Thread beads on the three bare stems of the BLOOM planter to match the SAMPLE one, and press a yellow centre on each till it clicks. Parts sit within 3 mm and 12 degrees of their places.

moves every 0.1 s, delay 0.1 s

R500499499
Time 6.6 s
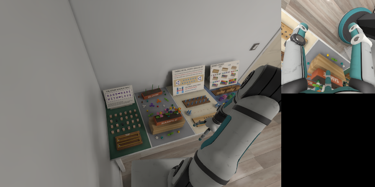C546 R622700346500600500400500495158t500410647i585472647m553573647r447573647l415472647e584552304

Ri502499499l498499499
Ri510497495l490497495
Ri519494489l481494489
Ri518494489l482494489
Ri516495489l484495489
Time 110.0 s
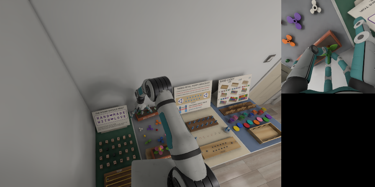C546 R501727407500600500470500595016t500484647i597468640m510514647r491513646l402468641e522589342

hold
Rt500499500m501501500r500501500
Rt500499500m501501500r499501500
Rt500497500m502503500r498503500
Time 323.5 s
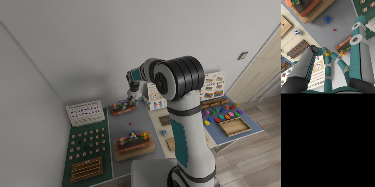C547 R491669386500600500473500596013t500485646i600468640m509511647r492512647l399467639e526548308

B520504500
B513502500
B506501500
hold
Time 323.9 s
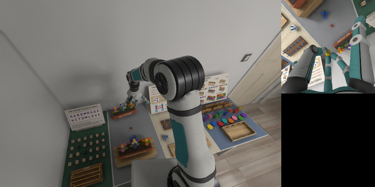C547 R491669385500600500473500596013t500485646i600468640m509511647r492512647l399467639e526548308

hold
hold
hold
hold
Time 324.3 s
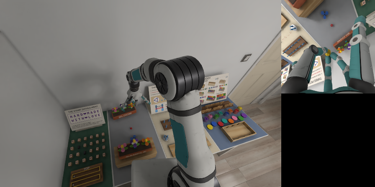C546 R491669386500600500473500596013t500485646i600468640m509511647r492512647l399467639e526548310

hold
hold
R495505506
R487512514t500504498m497496497
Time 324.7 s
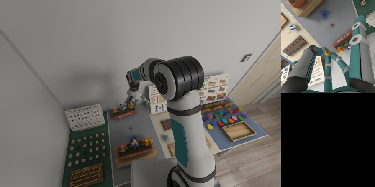C546 R491669387500600500473500596013t500485646i600468640m509511647r492512647l399467639e525549311

R479520522
R475524528500499500500
R473526530
R473527530501499501500t500506497l498499499
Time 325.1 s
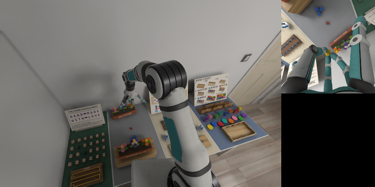C546 R481679397501600499472501596013t500485646i600468640m508511646r492512647l399467639e517562322

R473528529i502499498m497495498r503496498l499500499
R473528529i501499499m496495497l501500500
R473529529t500507497i501500499l503501502
R475529527501499501500l506502504
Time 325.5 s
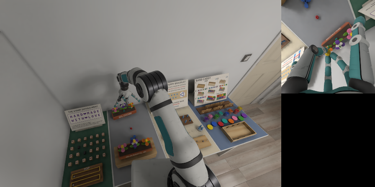C546 R468692411500600499471501596012t500485646i598468641m508511646r492512647l399467639e509582333

R482526519m497495497r503496497l506502504
R490520511
R496510504
R500502501t500505497r502497498
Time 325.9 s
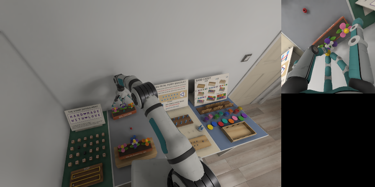C547 R461702418500600500470500596012t500485647i596469643m508511646r492512647l405469643e506596337

Rt500504498i506498496m498496498l499500499
Ri507498495
Rr502498499
Rt500505497i505498496
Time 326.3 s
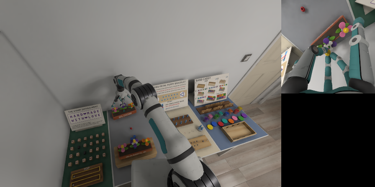C546 R461703419500600500470500596012t500485647i599468641m508511646r492512647l404469642e506596337

hold
hold
R499501498
R497503498
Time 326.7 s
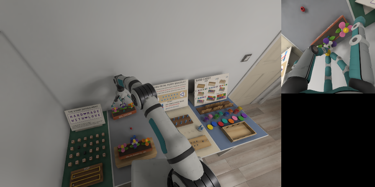C546 R461703419500600500471500596013t500485646i599468641m508511647r492512647l404469642e506597337

R497505498
R500506499
R501508498
R502508498
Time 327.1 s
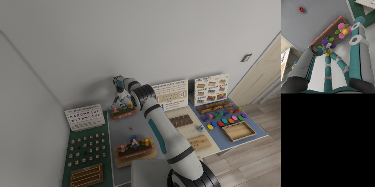C546 R460706418500600500470500596013t500485646i599468641m508511647r492512647l404469642e505599338

R501504498
R501500499t500502499r502497498
Rt500503499m497496497r502496498
Ri504499497m497495497l502500501
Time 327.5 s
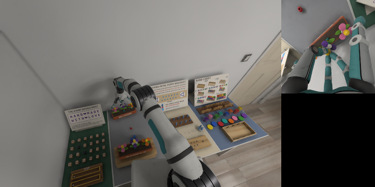C546 R459708418500600500470500596011t500487645i599468641m508511646r492512647l404469642e505600338

Rt500507497m495493496r504494497
Rt500515491m491488491r508488492l500499500
Rt500523484m487482485r513482486l501500500
Rt500523483i502499498m487481484r513482485l503501501
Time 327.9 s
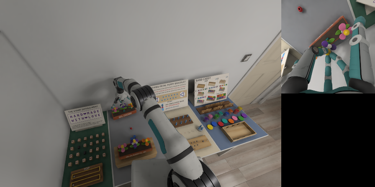C546 R459708418500600500470500596008t500488645i599468641m507510646r493510646l405469642e505600338

Rt500519487m488483486r512483486
Rt500514491m491489491r510488490l502501501
Rt500510494i504499497m493492494r507491493l499500500
R502505498t500506496i506498495m495495496r505494495l497499499
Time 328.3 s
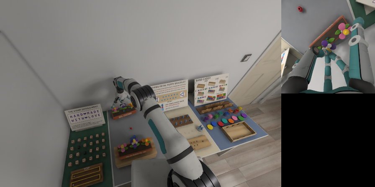C546 R459707418500600500470499596002t500492643i597469642m506507644r494508645l408470643e505600338

R502507498t500502499i508497494m497498499r503497498l494498497
R502508498t500499501i509497493m499500500r501500500l493498496
R502510498i509497493l492498495
R502511498i508498494l493498495
